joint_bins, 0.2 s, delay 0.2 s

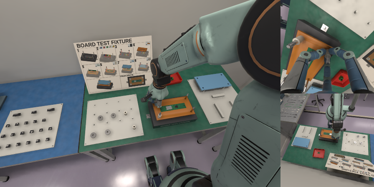R joints -9 9 124 -3 37 11, 355 59 83, -1 0 -100, 100 0 -1, 10, tips 0 -12 146, 12 6 146, -11 6 146. Torso joints 165. Base. Head -10 56. Camera 50 198 643, 55 -10 -83, -17 -98 0

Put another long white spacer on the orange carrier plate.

128 125 127 128 132 127 35 128 124 128 131 130 128 125 130 128 128 128 128 128 128 128
